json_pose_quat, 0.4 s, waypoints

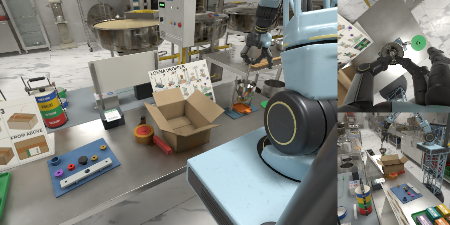R 597 -451 1123, 25 -21 -95, -64 -77 0, 4, tips 0 -15 175, 30 95 176, 0 12 178, -30 94 177. Camera -86 406 1470, 74 -37 -56, -46 -89 -3
{"arm": {"position": [0.597, -0.451, 1.123], "rotation": [0.056, 0.929, -0.333, 0.155], "gripper": 0.004, "thumb": [0.000, -0.015, 0.175], "index": [0.030, 0.095, 0.176], "middle": [0.000, 0.012, 0.178], "ring": [-0.030, 0.094, 0.177]}}

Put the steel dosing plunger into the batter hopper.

{"arm": {"position": [0.594, -0.453, 1.117], "rotation": [0.054, 0.930, -0.330, 0.154], "gripper": 0.000, "thumb": [0.000, -0.005, 0.171], "index": [0.030, 0.096, 0.176], "middle": [0.000, -0.004, 0.170], "ring": [-0.030, 0.095, 0.176]}}
